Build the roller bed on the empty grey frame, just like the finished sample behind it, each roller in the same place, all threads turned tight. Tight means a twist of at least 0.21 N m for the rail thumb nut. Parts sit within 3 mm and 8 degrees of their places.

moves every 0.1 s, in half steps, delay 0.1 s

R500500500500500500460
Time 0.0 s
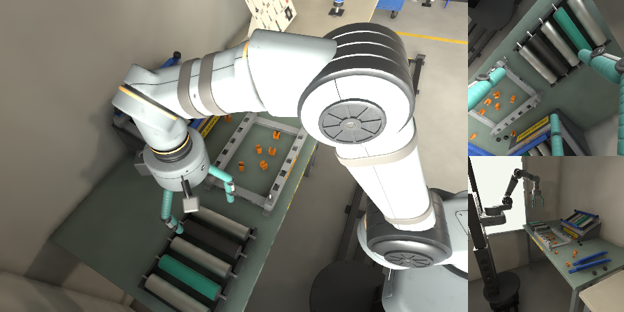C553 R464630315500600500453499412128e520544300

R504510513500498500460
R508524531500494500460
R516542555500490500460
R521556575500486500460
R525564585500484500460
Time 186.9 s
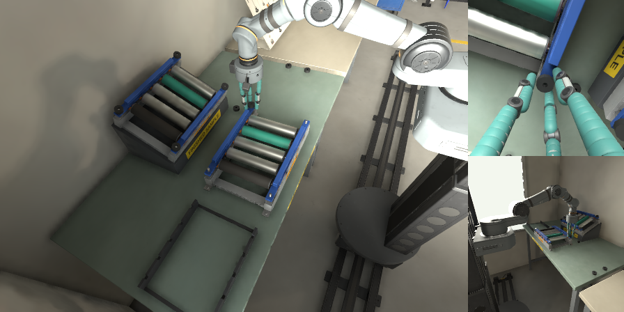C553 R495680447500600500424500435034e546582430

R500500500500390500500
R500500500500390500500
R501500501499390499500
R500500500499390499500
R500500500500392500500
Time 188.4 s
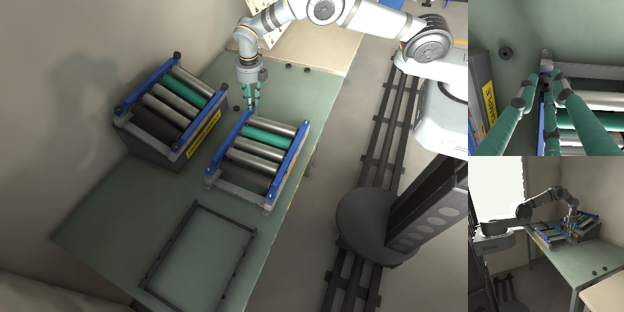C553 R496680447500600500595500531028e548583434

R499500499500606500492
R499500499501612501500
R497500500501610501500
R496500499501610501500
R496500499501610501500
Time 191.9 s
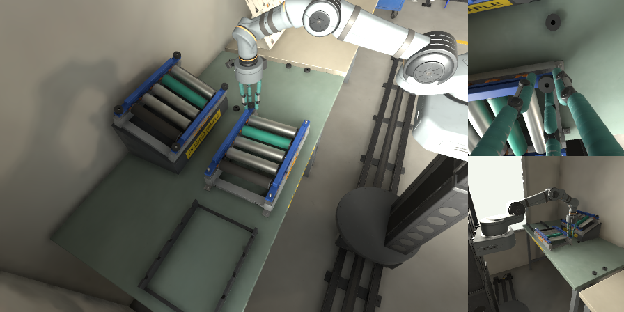C553 R495681447500600500481500598034e546586425

R500500500499390499500
R500500500499390499500
R500500500500390500500
R500500500500390500500
R500500500500390500500
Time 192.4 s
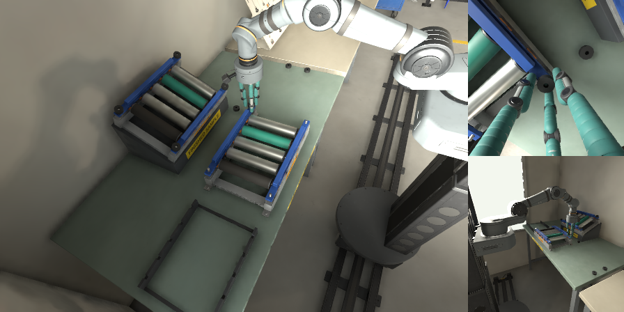C553 R495680447500600500406500533034e546583427

R499500501500390500500
R501500501499392499500
R503500500499392499500
R500500500500390500500
R499500499500390500500
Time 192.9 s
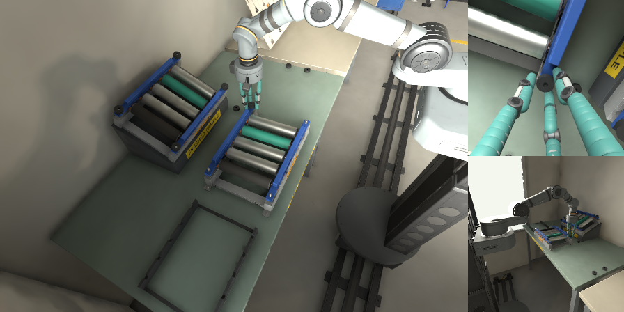C553 R496681447500600500424500435034e547582430

R500500500499390499500
R500500500499390499500
R500500500500390500500
R500500500500390500500
R500500500499392499500
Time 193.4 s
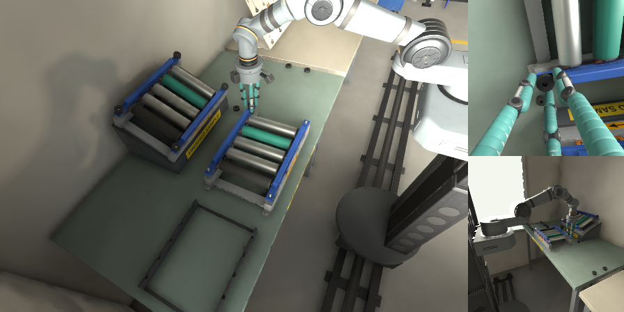C553 R495681447499600500519500402034e547582432

R500500500500390497500
R500500500500390500500
R500500500500390500500
R501500501500390500500
R500500500500390500500
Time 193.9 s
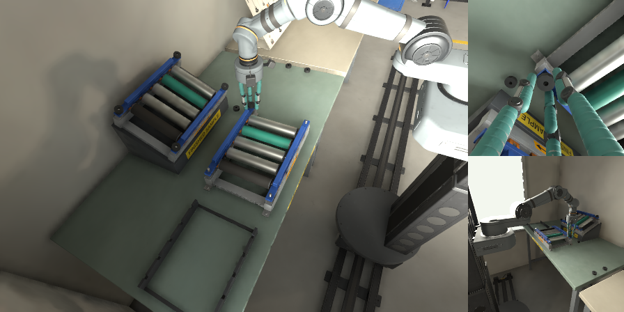C553 R495680447500600500594501466034e548583433

R500500500500400500487
R500500500500438500500
R500500500500488500500
R497500500500544500500
R496500499500588500500
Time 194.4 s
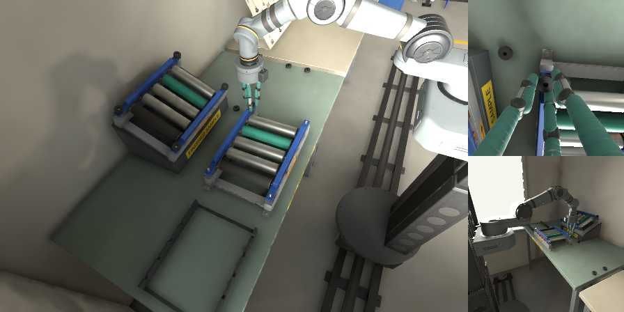C553 R496680447499600500595500532028e549583434

R496500499500606500500
R497500500501612501492
R496500499501612501500
R496500499501612501500
R497500500501610501500
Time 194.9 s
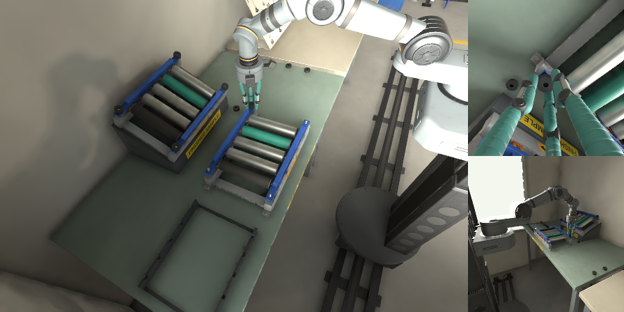C553 R496681447500600500582500442027e548583433

R497500500501610501500
R497500500501610501500
R497500500501608501500
R497500500501608501500
R497500500501608501500
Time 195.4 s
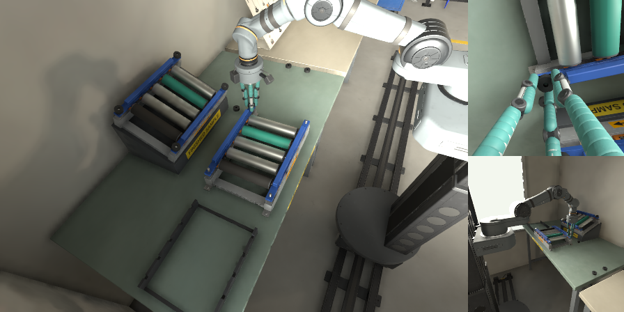C553 R496681447500600500492500400027e547583431

R497500500501608501500
R497500500501608501500
R497500500501608501500
R497500500501610501500
R497500500503610500500
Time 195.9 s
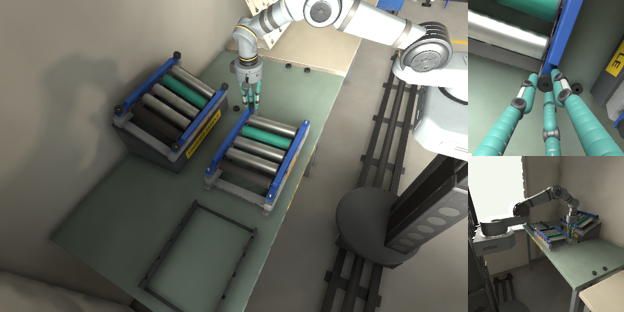C553 R496681447500600499411500455027e546583430

R497500500503608500500
R497500500501608501500
R499500499501608501500
R499500499503608500500
R499500499503604500500
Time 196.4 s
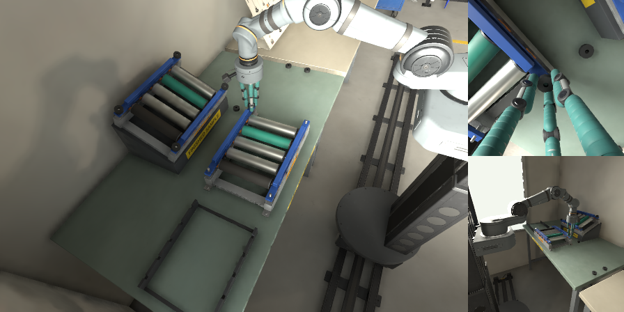C553 R496681447500600500416500554027e546583428

R499500499501586501500
R499500499500566500500
R499500499500558500500
R499500499500552500500
R499500499500532500500
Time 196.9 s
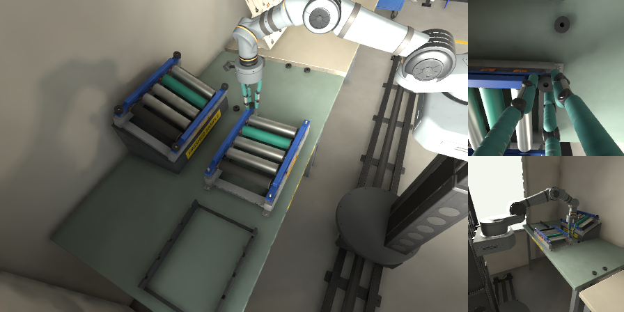C553 R496681447500600500476500597027e546585426

R499500499500514500500
hold
hold
R499500499500502500510
R499500499500502500507
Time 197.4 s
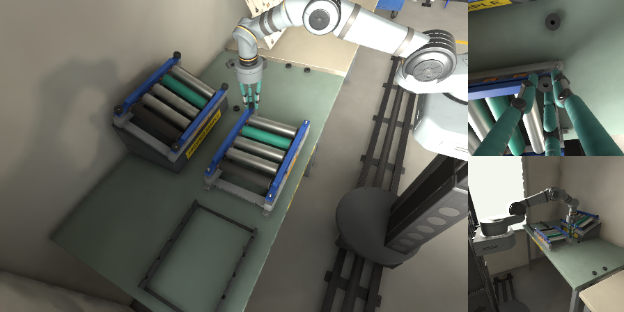C553 R496681447500600500489500599027e546585425

hold
hold
R500498500
R500486500500498500500
R499472504500492503500
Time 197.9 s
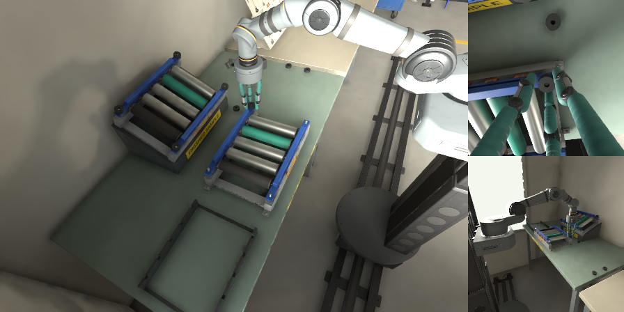C553 R495681447500600500490500600034e546585425

R497464520501472504500
R494462534503454506513
R493470541506450506500
R491480540506458506500
R493486527503470503500
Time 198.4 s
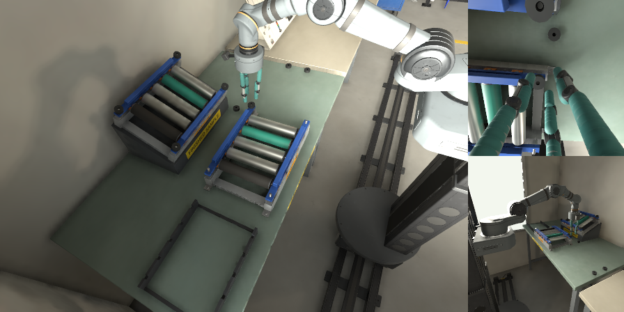C553 R494672453496600502462496593041e548580428

R496492516501482501500
R499498507501492501500
R499500501
hold
R500500500500500500500
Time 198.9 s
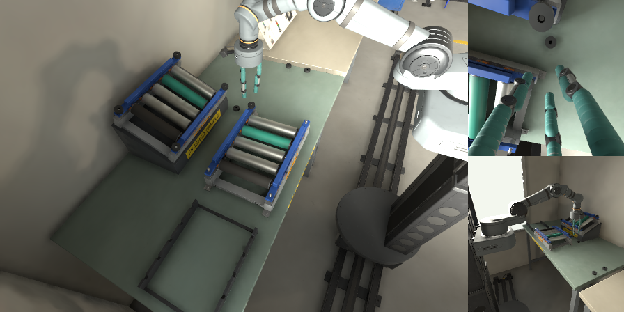C553 R493670458493600503448494585047e549580431

B500501500
B500509500
B500523500
B500534499
B500533499
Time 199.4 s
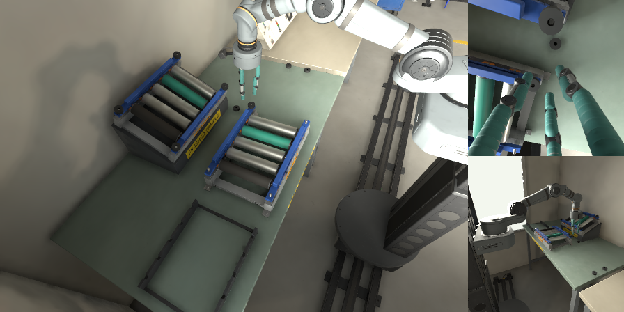C553 R491670453493600503448494585047e547579427

B500521500
hold
hold
hold
hold
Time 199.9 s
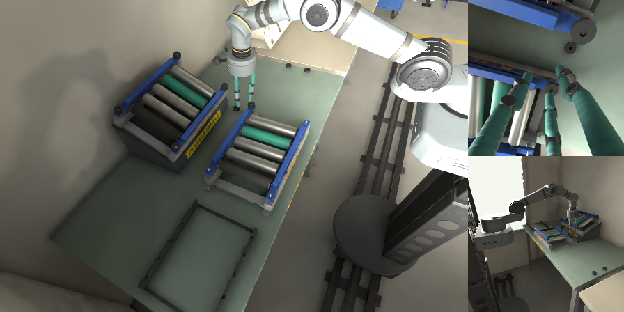C553 R487670446493600503448494585047e543580419

hold
hold
hold
R500504525501488501500
R497510548504474504500
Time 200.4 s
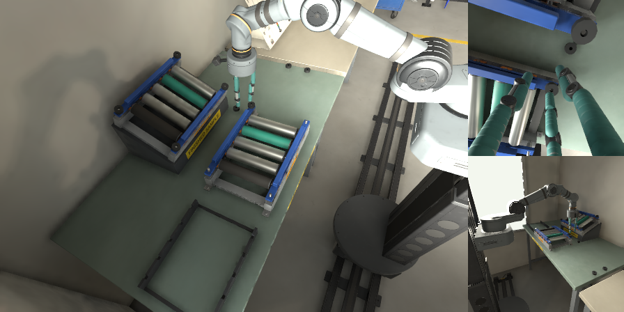C553 R487670446493600503447493585047e543580419

R494528571507460507500
R491548579511450509500
R487568566511448509500
R481574541511454509500
R484560521510468507500
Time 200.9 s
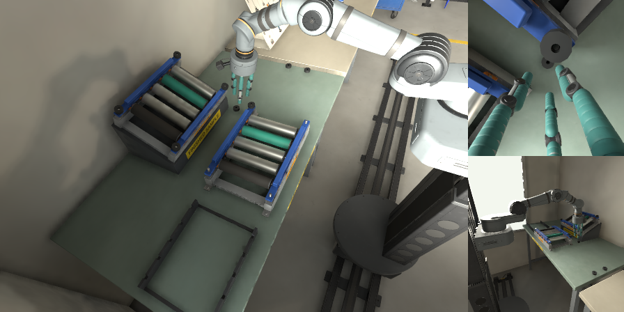C553 R485682463485599507419484556047e544588430

R490540507507482504500
R496518501504492501500
hold
hold
hold
R500522500499506501500
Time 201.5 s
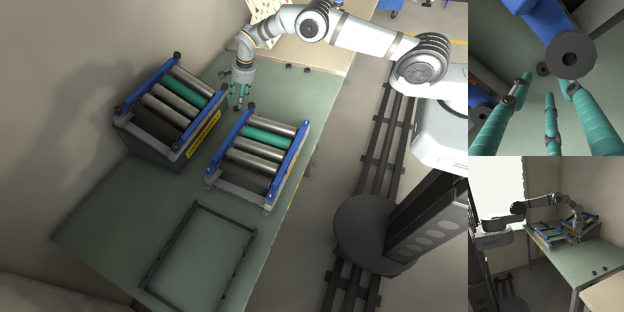C553 R483689465482598509413479544047e543594431

R499542499499512501494
R497544500499510501500
R494532503
R497516503500500500500
hold
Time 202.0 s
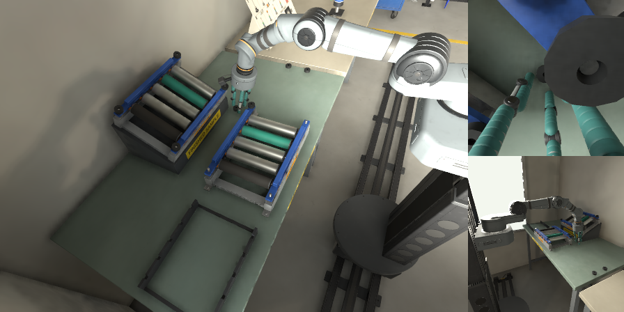C553 R482698465481598509416479550041e542601432

hold
R500502500500500500485
hold
hold
hold
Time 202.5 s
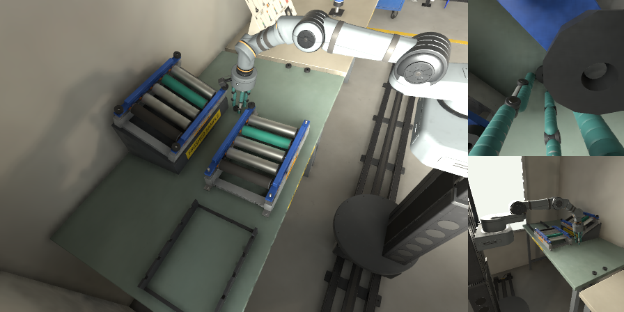C553 R482698465482598509416480550036e542602432

hold
hold
hold
hold
R503478497
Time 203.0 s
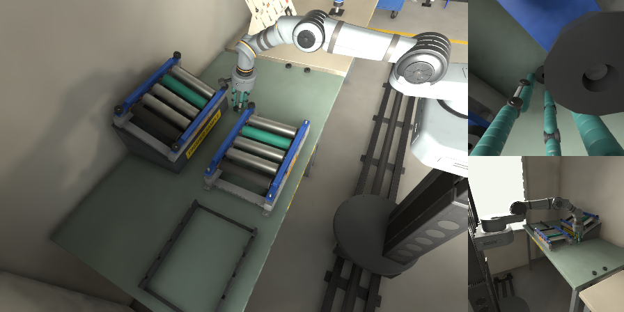C553 R482698465482598509416479549034e542602432

R507452496
R514426492500498500500
R520412486499496499500
R521416465500486497500
R523432444500474494500
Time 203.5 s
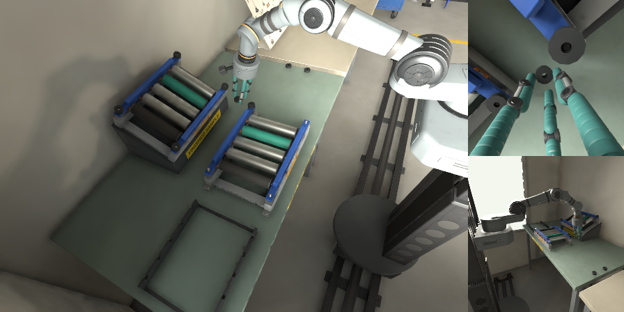C553 R485681463481598509414479547034e545586430

R520452418500468494500
R520470404497466494500
R522482397499464496500
R521490395499464496500
R519494394499466496500
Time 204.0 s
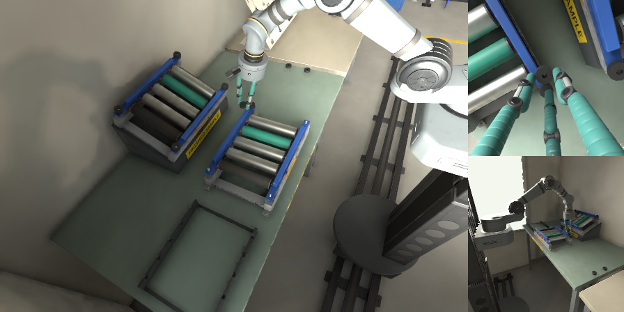C553 R491671439482598504403481518034e549568417

R516498394499466496500
R516502397497466497500
R516502394497466497500
R518502395499466499500
R518502395500464500500
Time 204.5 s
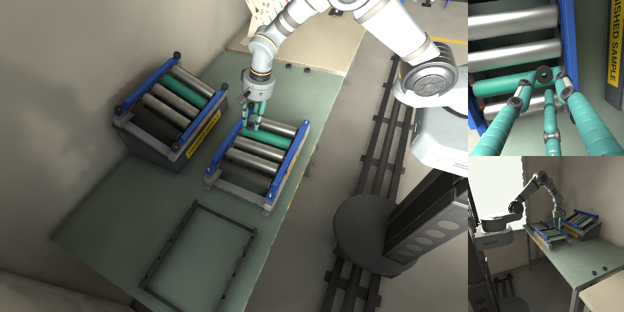C553 R496671410484599497402483486034e551560401

R516502394497466500500
R518502395497466500500
R518502395497466500500
R516502397499466501500
R516502394499466501500
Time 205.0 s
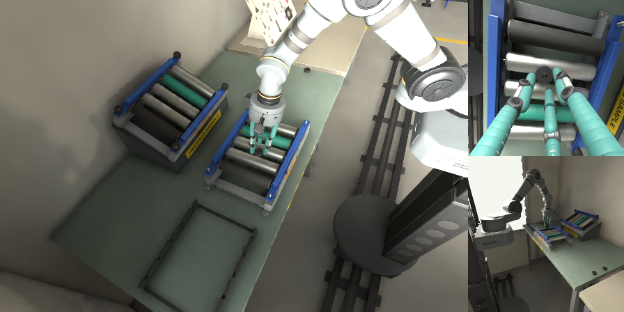C553 R501672381485598491412483455034e552556386

R516502397497466503500
R516502403497468503500
R513502414497472503500
R510500436499480501500
R506500460497486500500
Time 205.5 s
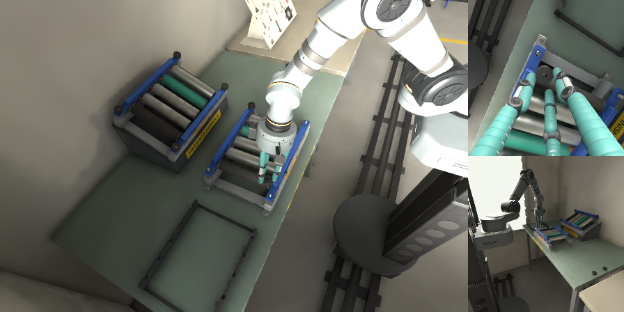C553 R505672355486598486429480432034e554555372

R503500483
R500500497
R499500501500500500500
hold
R500500500
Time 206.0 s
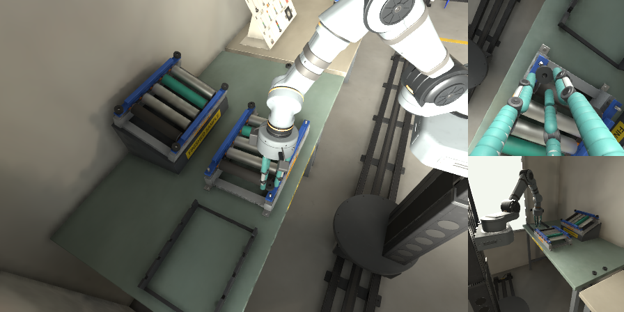C553 R506672352486598484432479429034e554555369

hold
hold
R501502499501500499500
R501504496504500499500
R500506492507500499500
R500506492509500497500
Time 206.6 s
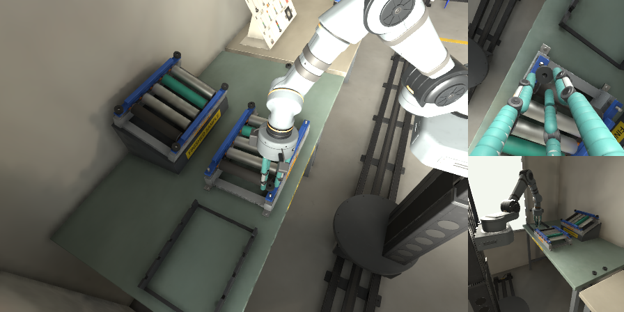C553 R506673351487598486432481429034e554555368

R500508494509502497500
R500508494509500497500
R501508493507500496500
R501506493507500496500
R501506496506500497500
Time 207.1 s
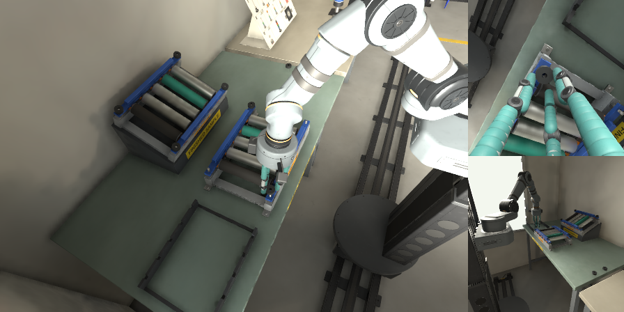C553 R506675349490599493432488428034e552558363

R499508499
R500510500
R500510500
R500508500
R501512499
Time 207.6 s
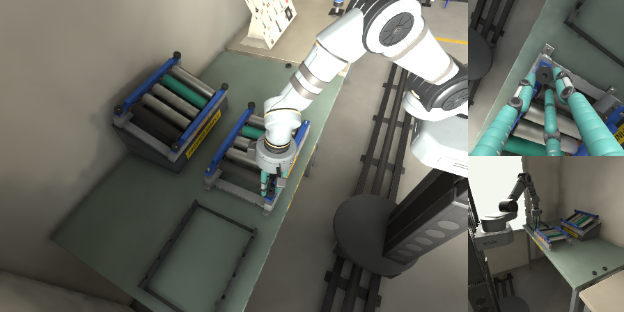C553 R506676349491600495431491428034e551559361

R499510499
R500500500
R500500500500500500492
hold
hold
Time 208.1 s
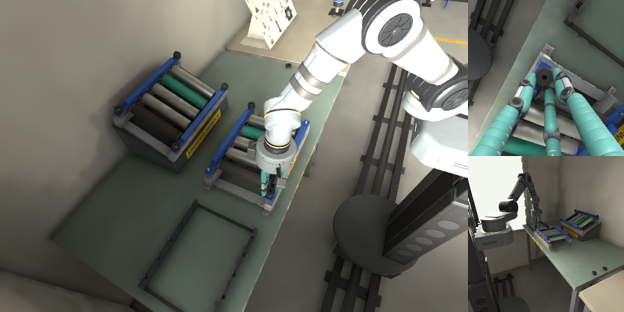C553 R506677349491599495431490428033e551559361

hold
hold
hold
R501502499
R501502496
R501504496501500499500
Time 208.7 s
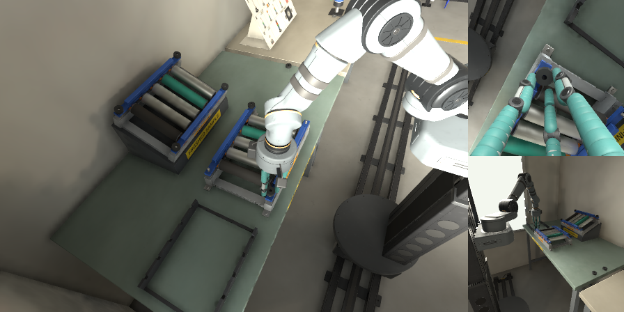C553 R506677349491599495431490428032e551559361

hold
R497504497
R496504499
hold
R496504501
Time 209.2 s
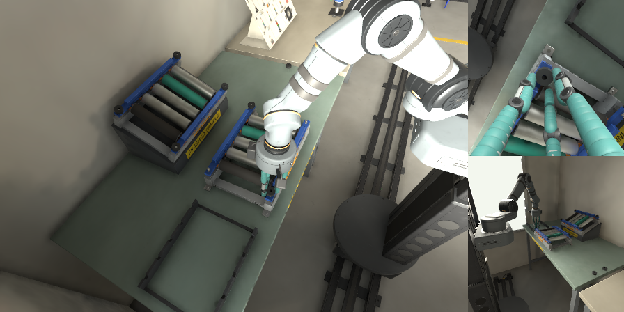C553 R507677349492600496431491428032e551560361

hold
R497504503
hold
R500504503
hold
R501506501
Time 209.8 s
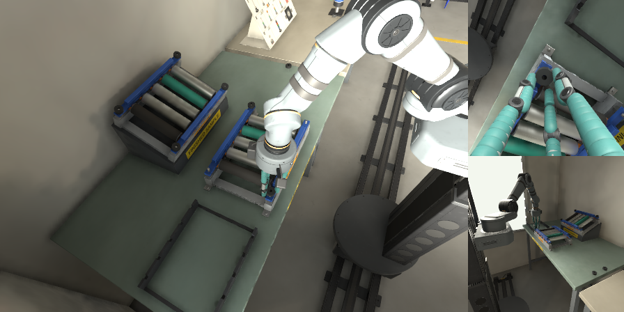C553 R507677349491600495432491428032e551560361

hold
hold
R501504499
hold
R500506500
hold
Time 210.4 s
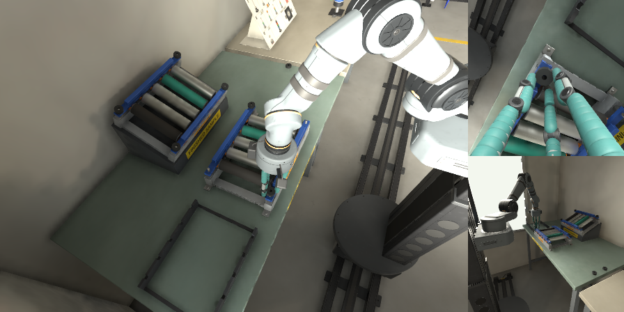C553 R507677349491600496431491428032e551560361

R499504501
hold
hold
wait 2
R500500500
hold
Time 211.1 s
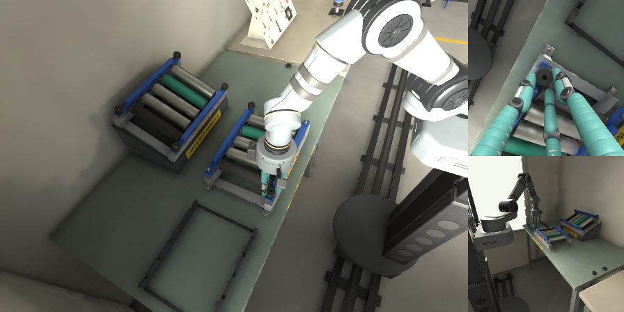C553 R507677349491600496431491428032e551560361

R499496501
R499494501
R500494500
R499492501
R498482513
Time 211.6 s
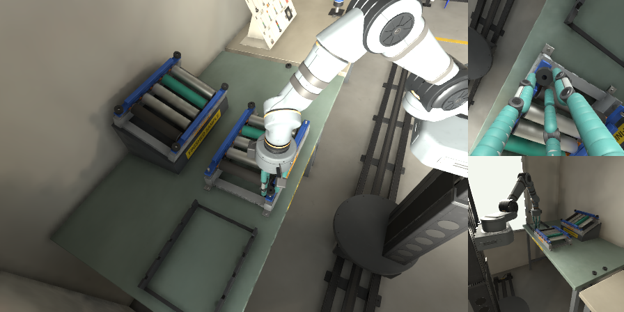C553 R506676349491600496431491428032e552559361

R498472521
R500480517
hold
R499500499
R499500499
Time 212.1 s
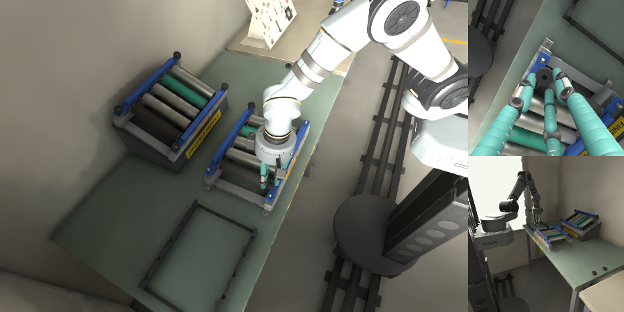C553 R506672352491600496431491428032e553557363

hold
hold
R500502500
R499506496501502499500
R501508493501502496500
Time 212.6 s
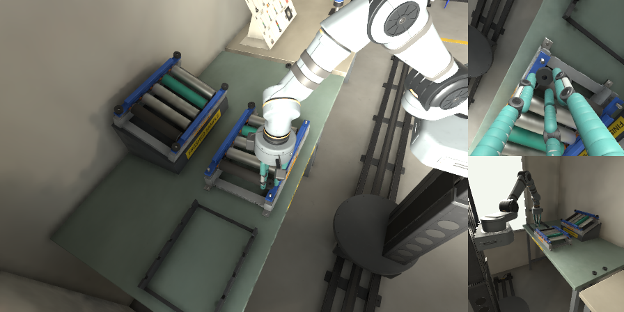C553 R506672352491600496431491428032e553557363

R501508493503500494500
R500508494
R499508493503500497500
R500508492501500496500
R501508493503500494500
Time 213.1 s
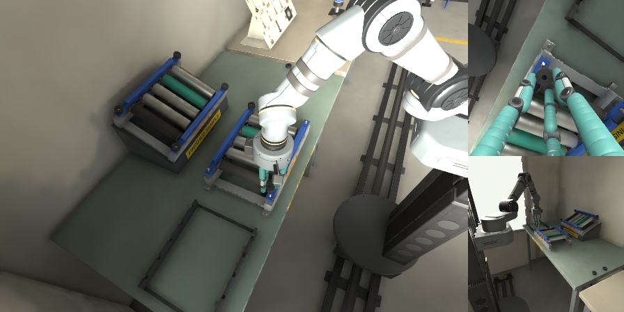C553 R506674350495600498431495428032e551560361

R500508494
R500508494501500496500
R501508496
R500508497501500499500
R500508500
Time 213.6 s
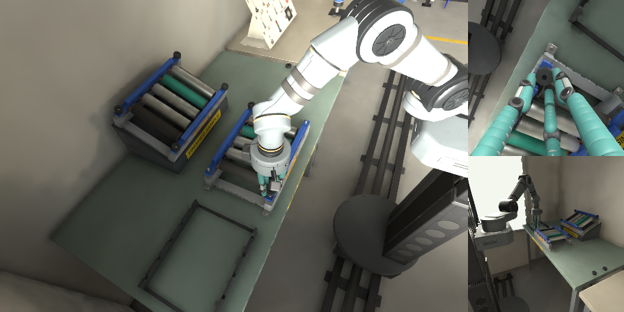C553 R506676348500600500431500428032e549563359

R500510500
R500510500
R500514500
hold
R499502501
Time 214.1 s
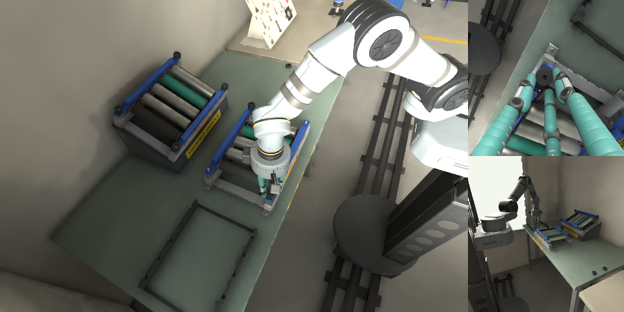C553 R506679348500600500431500428033e548564358

hold
hold
R499502501500500500510
R499502501500500500508
hold
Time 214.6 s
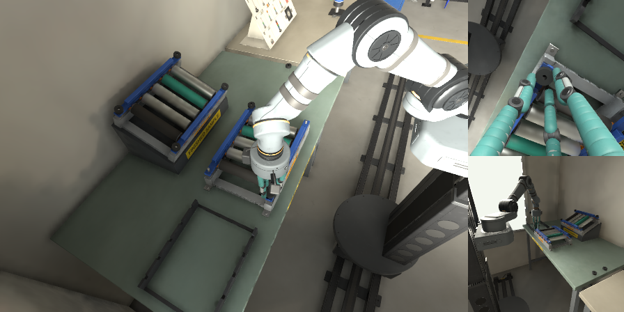C553 R506679348500600500431500428036e548564359

R500500500
R501492499500494500500
R501480499500486500500
R500474500500468500500
R501478499500446500500
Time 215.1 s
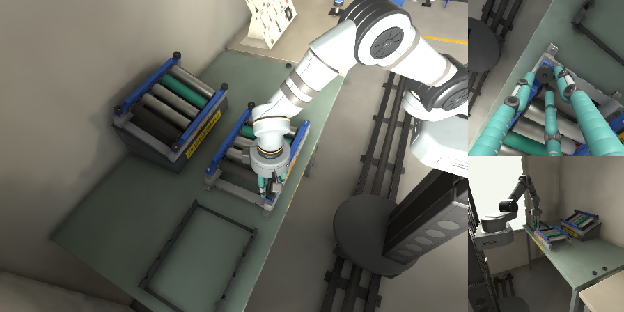C553 R506676348500600500437500423041e548563359

R500484497500432500500
R501486496500426500500
R501486496500426500500
R501486496501428499500
R500486494501426499495
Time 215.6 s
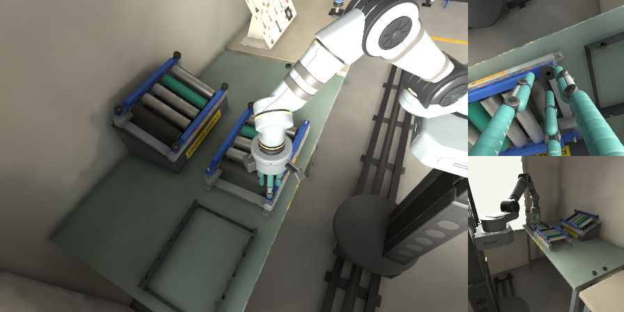C553 R507672347499600500497500400041e551560360

R501488493499426499500
R500492494499426499500
R501502496500426500500
R501510496500426500500
R501514496501426499500
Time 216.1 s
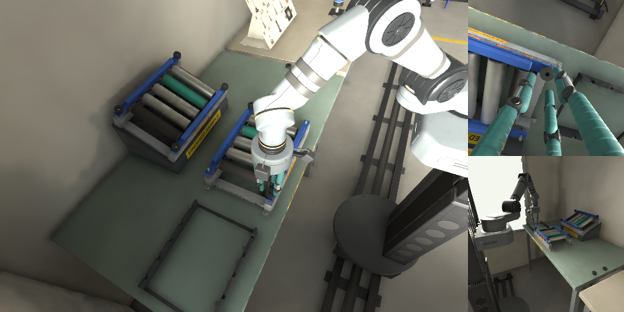C553 R507670346499600500563500422036e551560361

R500514500501430499500
R500514500500438500500
R500512500499450499500
R500508500499462499500
R500504500500476500500
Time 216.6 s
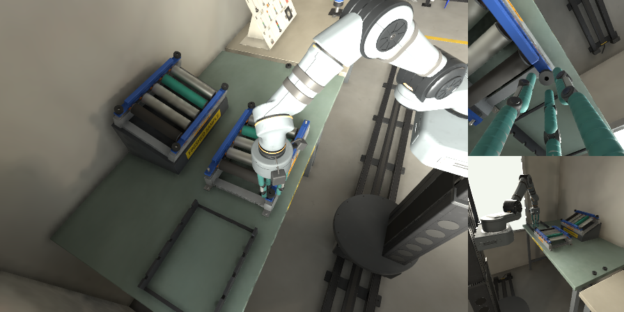C553 R507674345500600500595500469036e550562362

hold
hold
R500500500
R500500500500500500500
R500506500
R501516499
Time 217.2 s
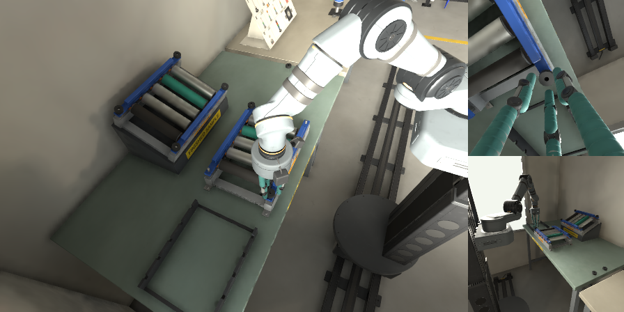C553 R507674345500600500597500476036e549562362

R500522497
R499520499
R500512500
hold
hold
